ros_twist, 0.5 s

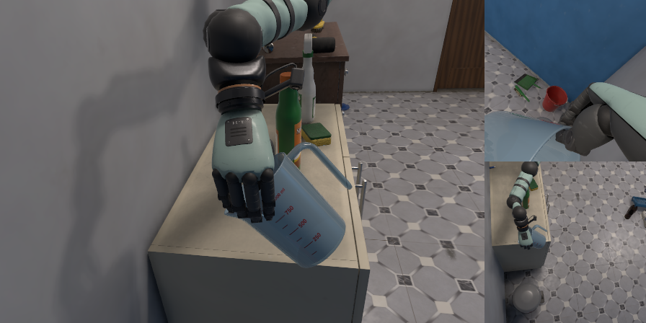R 590 411 181, -7 1 -100, 52 85 -2, 0, tips 16 40 124, 21 52 125, 5 51 124, -11 47 121, -28 49 110. Base. Camera 784 728 477, -40 -76 -50, -86 50 -7

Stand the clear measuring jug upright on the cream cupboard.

twist: {linear: {x: -0.024, y: 0.015, z: -0.002}, angular: {x: -0.37, y: -0.53, z: 0.23}}
gripper: {position: 0.000}
thumb: {thumb_x: -0.002, thumb_y: 0.001, thumb_z: -0.002}
index: {index_x: 0.000, index_y: -0.002, index_z: -0.002}
middle: {middle_x: 0.000, middle_y: 0.000, middle_z: 0.000}
ring: {ring_x: 0.000, ring_y: 0.000, ring_z: 0.000}
little: {little_x: 0.000, little_y: 0.000, little_z: 0.000}
cmd_vel: {linear: {x: 0.000, y: 0.000}, angular: {z: 0.000}}
